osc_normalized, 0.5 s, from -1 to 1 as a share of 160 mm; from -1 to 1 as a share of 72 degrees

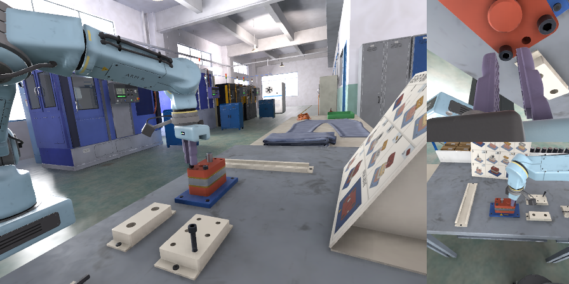R 283 -473 101, 0 0 -100, -49 -87 0, 17. Camera -171 -785 237, 87 46 -18, 45 -89 -8

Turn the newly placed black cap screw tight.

[-0.045, 0.000, 0.000, 0.002, 0.002, 0.734, 0.54]
